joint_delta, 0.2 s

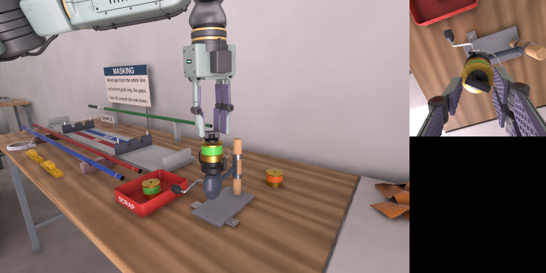R joints -34 113 82 93 67 96 -127, 713 -147 205, 0 0 -100, 90 -44 0, 38. Torso joints 617. Camera 345 -373 309, 80 53 -28, 54 -84 -3

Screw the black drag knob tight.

R498515513500487486226500
